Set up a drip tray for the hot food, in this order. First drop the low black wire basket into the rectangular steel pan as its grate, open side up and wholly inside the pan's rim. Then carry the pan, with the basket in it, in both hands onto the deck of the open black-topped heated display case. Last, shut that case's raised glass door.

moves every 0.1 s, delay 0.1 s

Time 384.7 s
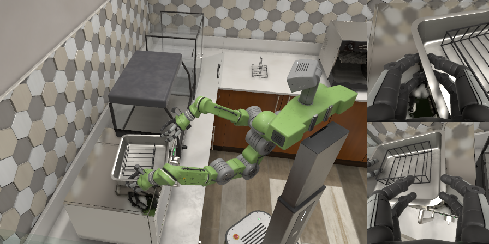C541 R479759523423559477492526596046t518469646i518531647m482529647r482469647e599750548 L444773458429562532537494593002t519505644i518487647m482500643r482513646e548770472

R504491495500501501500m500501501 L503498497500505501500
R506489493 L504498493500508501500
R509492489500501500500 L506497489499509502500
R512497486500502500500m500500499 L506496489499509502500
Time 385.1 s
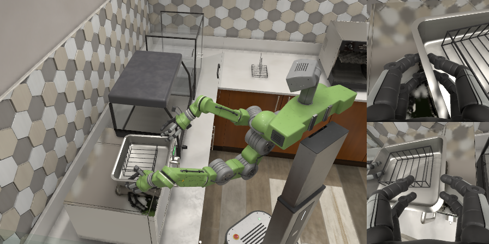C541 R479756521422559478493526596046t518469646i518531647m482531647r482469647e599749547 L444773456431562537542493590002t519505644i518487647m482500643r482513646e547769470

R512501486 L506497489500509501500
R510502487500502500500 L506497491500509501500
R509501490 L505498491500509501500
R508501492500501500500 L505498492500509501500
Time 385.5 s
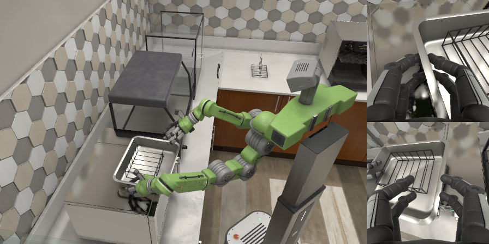C541 R483756515422559480495526596046t518469646i518531647m482531647r482469647e601751543 L446773452435562545552494585001t519505644i518488647m482500643r482513646e545765466

R506501494 L505498493499508501500t500478485m500529479
R505501496500501500500 L506498494499506501500
L505498496500504501500
R504499499 L503498498500502501500i500539473r500462474
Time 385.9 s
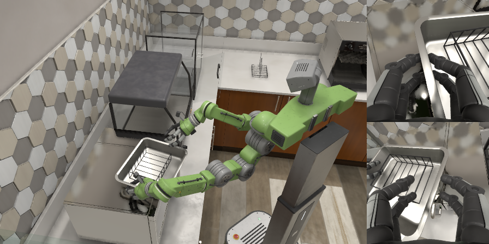C541 R484757513422559481497526597046t518469646i518531647m482531647r482469647e602753542 L447773450439562550560494580000t519505644i518490647m482499643r482512645e544761462

hold
L502500500
hold
R503500499t500502500i500497500m500497500r500503500
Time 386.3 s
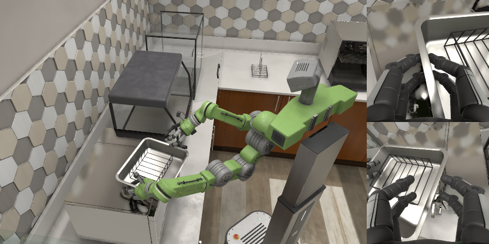C541 R485757513422559481497526597046t518469646i518531647m482531647r482469647e602753541 L447773449440562550560494579000t518505644i518490647m482500643r482512645e543760461

R510503496499502501500t500505500i500495500m500495500r500505500
R516508492499504501500i500494500r500506500 Lt500477485i500538475m500529480
R518514490499505501500t500505500i500494500m500495500r500505500
R516517491499505501500t500505500i500495500m500495500r500505500
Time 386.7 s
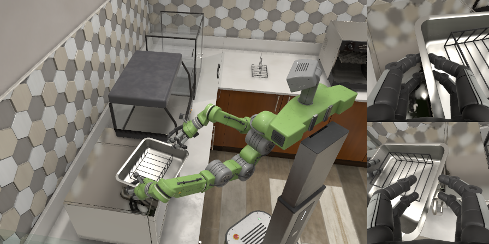C541 R488760511421558483500527596036t518474646i518526647m482526646r482474647e605757540 L447773449440562550560494579000t518505644i518490647m482500643r482512645e543760461

R508521494499504501500t500505500i500494500m500495500r500505500
R500522498t500505500i500494500m500495500r500506500
R495520501t500505500i500494500m500495500r500506500
R495515501t500505500i500499500m500495500r500506500
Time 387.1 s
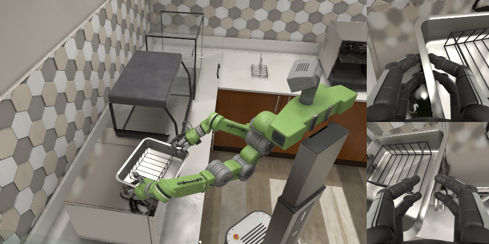C541 R490769509419557487504528596024t518480646i518520647m482520646r482480647e608765538 L447773449440562550560494579000t518505644i518490647m482500643r482512645e543760461

R498508500t500505500m500495500r500506500
Rt500505500m500495500r500506500
Rt500505500m500495500r500506500
Rt500505500m500495500r500506500
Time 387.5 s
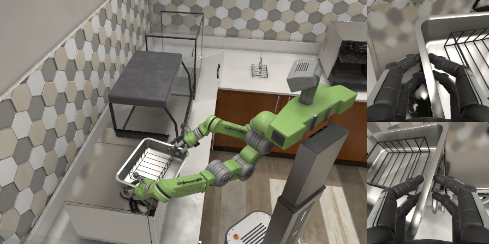C541 R489772509419557486504528596015t518487646i518519647m482514647r482488647e608767539 L447773449440562550560494579000t518505644i518490647m482500643r482512645e543760461

R502499500t500505500m500495500r500506500
Rt500505500m500495500r500501499
Rt500505500m500495500r500500499
Rt500504500m500495500
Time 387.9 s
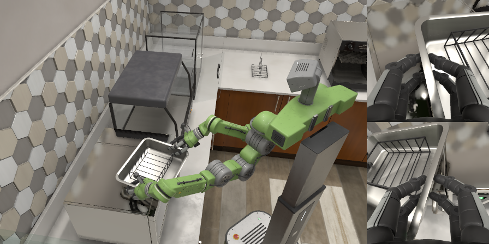C541 R489772509419557486504528596010t518493647i518519647m482509647r482490647e608767539 L447773449440562550560494579000t518505644i518490647m482500643r482512645e543760461

Rt500505498i500491497m500492497r500511496
Rt500515491i500475489m500478487r500527486
Rt500525483i500463479m500466475r500539474 Lt500476484i500537475m500528480
Rt500526482i500466479m500463472r500541471
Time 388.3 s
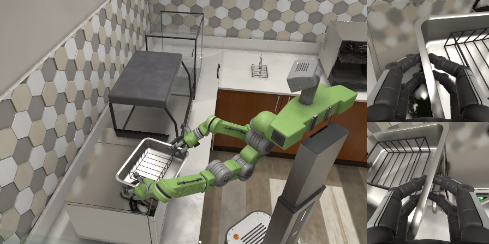C541 R488773509419558486504528596001t518495646i518512645m482506646r482492646e608767539 L447773449440562550560494579000t518505644i518490647m482500643r482512645e543760461

R503495501r500540471 L503495500500499501500
R503489501 L503490500500497501500
R503483501 L502485500500495501500
R504480501 L503481500500494502500
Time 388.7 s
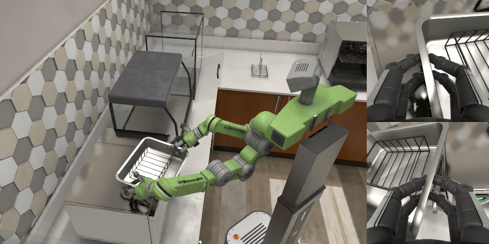C541 R488771509420558487504528596000t519496645i518511644m482506646r482492646e607766538 L447771449438562548558494581000t518505644i518490646m482499643r482512645e544760462

R505484501 L504485500501495501500
R505490501 L503490500
hold
Lt500475483i500535476m500530479r500464476
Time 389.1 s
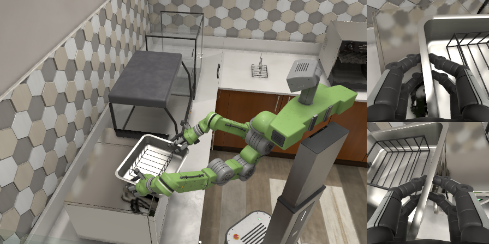C541 R488767509419558487504528596000t519496645i518511644m482506646r482492646e607763538 L447767450436562545554494584000t518506644i518491646m482499643r482511645e545760463

hold
R507495504 L507496502500499501500
R515495510499499501500 L517496507500498501500
R526496518499498501500e504506505 L527495514e516518510
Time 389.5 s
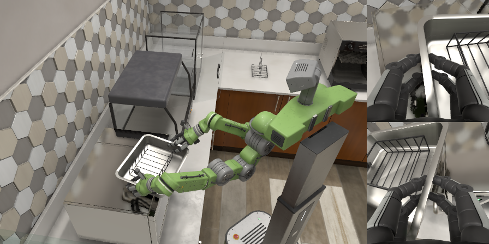C541 R489767510419558487504528596000t519496645i518511644m482506646r482492646e607764538 L448768450436562545553494585000t518505644i518491646m482499643r482511645e546760463

R534496525 L536495521501498501500
R541496529499498501500 L542496526
R544496531 L544496529
R545496531500501500500 L542496531501501500500
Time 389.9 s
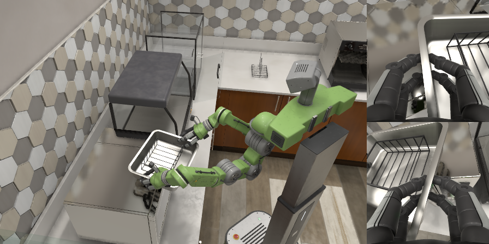C541 R503767520419557485502528596000t519495645i518510644m482506646r482492646e616773544 L463768460434562543551495586000t518506644i518491646m482499643r482511645e556769471

R545496530500502500500 L540497531501502500500
R546497528500503500500 L538497532501504500500
R546497528500504500500 L536498533501505500500
R547496528500505499500 L534497534501506500500
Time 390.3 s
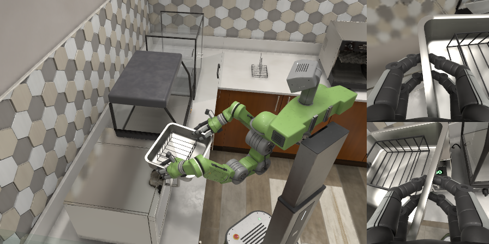C541 R524767534418557489506528596000t519496645i518511644m482506646r482493646e632783552 L481767476435561545554495584000t518506644i518491646m482499643r482511645e568781480

R548496528500505499500 L534497536501506499500
R548496528500506500500 L533497538501507499500
R548496528499508500500 L531497539501508500500i500534477
R548496527499509499500 L530497540501509500500
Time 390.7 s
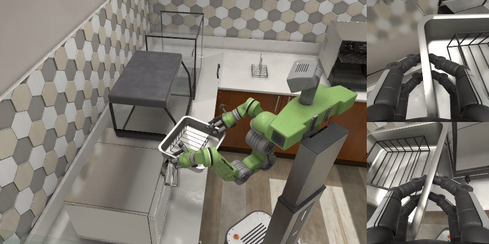C541 R541767545418557495514528595000t519496645i518511644m482506646r482492646e643787555 L493767490439561551561495579000t518506644i518491646m482499643r482511645e572787485

R547497527500509499500 L529497542501510499500
R546498526500509500500i500469481m500463472 L527498543501510499500
R545498526500510500500 L525499544501511500500
R543499526500510499500 L524499546501511500500
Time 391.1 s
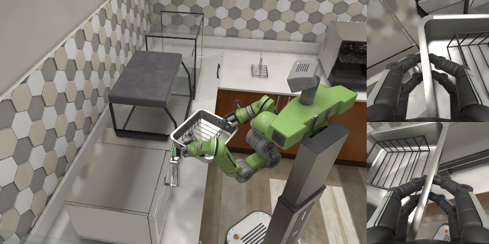C541 R560767557418557506527529592000t519496645i518510644m482506646r482492646e656793557 L505767509447562558571495570000t518506644i518491646m482499643r482511645e577791491

R541500526500510499500 L522499547501510500500
R539501526500510500500 L521500547501510500500
R536502526500511500500 L520501547501510500500
R533503527499510499500 L517502548501509499500
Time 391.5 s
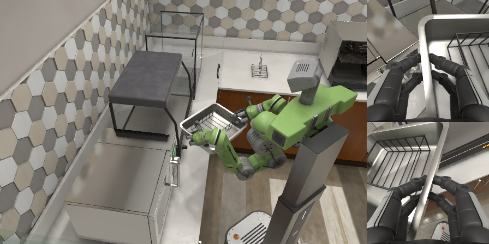C541 R576768568420557519541529587000t519496645i518510644m482506646r482492646e667797559 L514768530457562566581495558000t518506644i518491646m482499643r482511645e580794497

R530504527500510499500 L515503549501508500500
R526506528500509500500 L513505548501507500500t500474482i500533479r500464477
R522507530500509500500 L511507549501506500500
R518509532500508500500 L508509549501505500500
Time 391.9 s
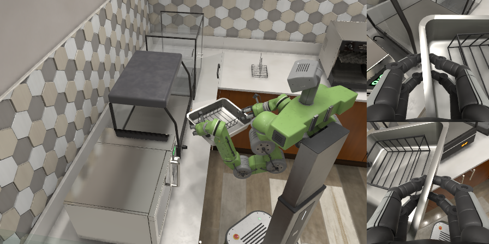C541 R587771581423557530553529580000t519495645i518510644m482506646r482492646e676799560 L521770551465562570588495548000t518506644i518492646m482499643r482511645e580798502

R513512534500506500500 L505511548502504500500
R507515537500504500500 L500513548502502500500
R501517540500503500500 L496515547
R495519542 L491517545501498500500
